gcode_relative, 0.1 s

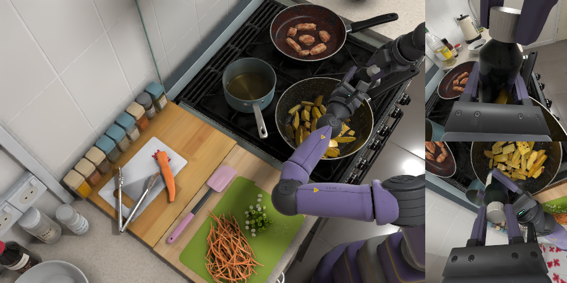R 383 112 284, 27 32 -91, -96 -1 -28, 26. L 413 126 219, 74 -67 -1, -61 -67 -42, 40. Camera -220 538 1173, 47 0 -88, -14 -99 -8

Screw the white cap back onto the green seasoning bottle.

T1 G91 G1 X0.0 Y0.0 Z0.0 A0.0 B0.0 C0.0 S50.7
T2 G91 G1 X0.0 Y0.0 Z0.0 A0.0 B0.0 C0.0 S30.7
